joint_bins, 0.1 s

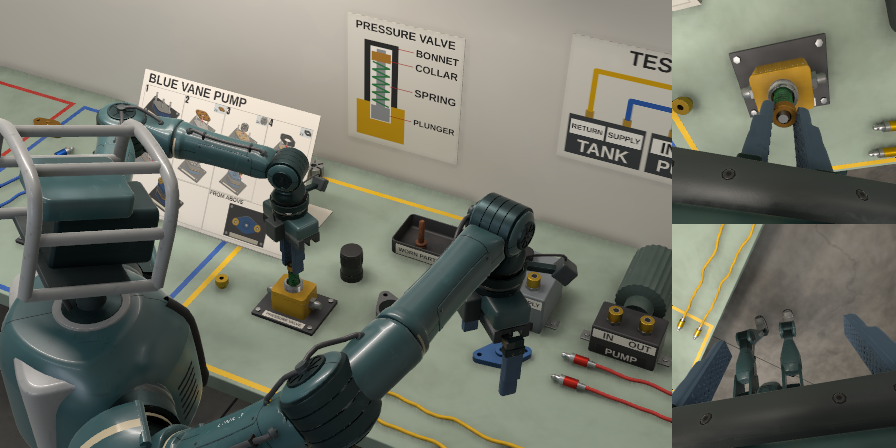R joints 138 27 -122 69 -49 99 -146, 503 -202 403, 0 0 -100, 0 -100 0, 110. L joints 110 78 -117 112 91 -82 54, 390 383 117, 0 0 -100, 36 -93 0, 21. Torso joints 422. Base. Camera 48 -1073 1363, 22 76 -61, 96 -29 -1

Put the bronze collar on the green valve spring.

128 128 128 128 128 128 128 255 128 128 128 128 128 128 128 0 128 128 128 128
